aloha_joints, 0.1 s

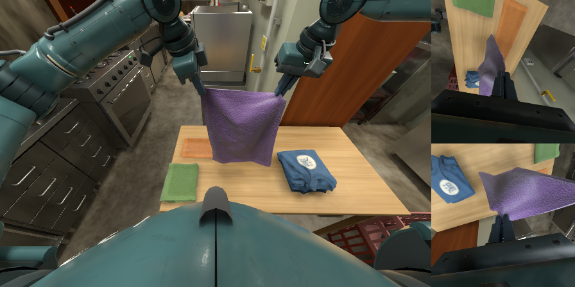R joints 129 44 -119 100 110 -70 51, 507 -192 1209, 26 13 -96, 1 99 13, 4. L joints 92 26 -69 94 85 -93 -20, 506 43 1216, 26 -25 -93, 97 7 25, 2. Torso joints 503. Base. Head 0 49. Camera 108 0 1428, 66 0 -75, 0 -100 0
[1.611, 0.453, -1.200, 1.647, 1.485, -1.621, -0.356, 0.02, 2.258, 0.762, -2.077, 1.744, 1.927, -1.227, 0.889, 0.04, 0.503, 0.000, 0.000, 0.000, 0.001, 0.851]

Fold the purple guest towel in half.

[1.607, 0.455, -1.202, 1.651, 1.481, -1.618, -0.357, 0.01, 2.283, 0.790, -2.116, 1.830, 1.831, -1.137, 0.962, 0.05, 0.504, 0.000, 0.000, 0.000, 0.002, 0.851]
